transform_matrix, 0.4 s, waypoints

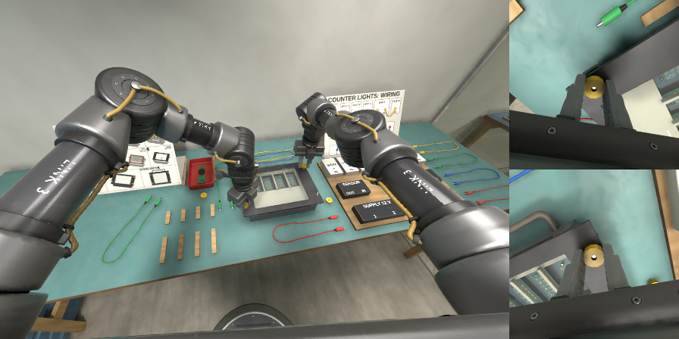R 685 -250 943, 0 0 -100, -8 -100 0, 23. L 495 15 942, 0 0 -100, 78 -62 0, 23. Base. Camera 128 -3 1533, 67 -3 -74, -5 -100 0
right matrix: 0.997 -0.075 -0.001 0.685 -0.075 -0.997 0.001 -0.250 -0.001 -0.001 -1.000 0.943; gripper: 0.023
left matrix: 0.625 0.781 -0.002 0.495 0.781 -0.625 -0.001 0.015 -0.002 -0.001 -1.000 0.942; gripper: 0.023
base: 0.000 0.000 0.000

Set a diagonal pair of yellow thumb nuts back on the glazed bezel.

right matrix: 0.549 -0.836 0.000 0.685 -0.836 -0.549 0.002 -0.251 -0.002 -0.001 -1.000 0.941; gripper: 0.019
left matrix: 1.000 -0.029 -0.002 0.494 -0.029 -1.000 0.000 0.015 -0.002 0.000 -1.000 0.942; gripper: 0.018
